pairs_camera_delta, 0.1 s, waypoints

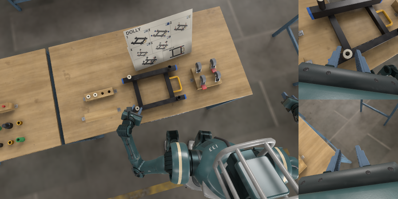R 770 -19 946, 26 -50 83, 93 37 -7, 38. L -74 54 1047, 25 -51 82, 93 35 -7, 37. Base. Camera 1990, 0 -17 -98

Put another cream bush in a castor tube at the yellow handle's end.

R: position x=-1 y=+0 z=+1 rotation rx=+0.1 ry=-0.1 rz=-0.1 | L: position x=-4 y=-2 z=-22 rotation rx=+0.2 ry=-0.5 rz=+0.0 | base forward=+0 left=+0 turn_left=+0.0
